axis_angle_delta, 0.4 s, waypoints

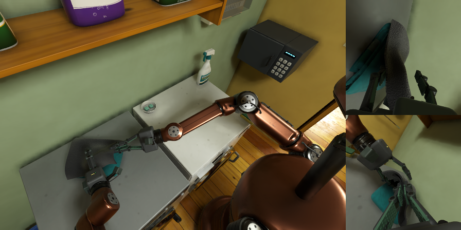R 705 423 161, 46 85 -26, 65 -13 75, 5. L 755 518 111, 91 -14 -39, 39 -6 92, 80. Camera 330 475 842, 42 -43 -80, -65 -76 7

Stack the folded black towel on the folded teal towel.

right position: 0.0 0.0 0.0; rotation: 0.78 0.62 0.06 0.2; gripper: 0.0
left position: 0.3 -0.1 0.0; rotation: 0.82 -0.43 0.37 0.6
